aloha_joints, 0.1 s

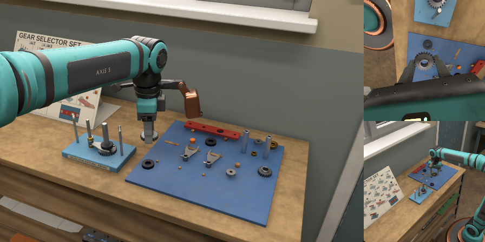R joints 23 -11 111 -1 80 62, 506 -188 137, -1 -1 -100, 99 10 -1, 49. Base. Camera -205 -328 619, 85 6 -52, 9 -100 3
[0.393, -0.186, 1.932, -0.013, 1.399, 1.079, 0.44, 0.000, 0.000, 0.000]

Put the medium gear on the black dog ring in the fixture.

[0.236, -0.183, 1.895, 0.000, 1.433, 1.164, 0.37, 0.000, 0.000, 0.000]
